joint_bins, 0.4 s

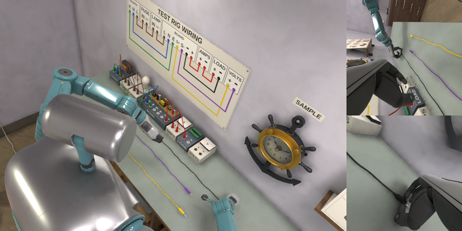R joints 61 50 -80 97 27 -51 66, 555 -258 -4, 6 0 -100, 100 1 6, 10, tips 17 29 106, 18 65 108, 6 43 74. L joints 79 62 -87 124 63 -36 -32, 475 156 136, 56 0 -83, 0 100 0, 16, tips 15 -25 124, 15 -69 125, 7 -44 74. Torso joints 297. Base. Camera -79 -393 1136, 52 44 -73, 75 -65 13

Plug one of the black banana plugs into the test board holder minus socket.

128 127 128 127 128 128 128 6 128 132 128 128 122 128 128 128 128 128 128 128 128 128 128 128 43 128 128 128 128 128 128 128 128 128 128 128 128 128
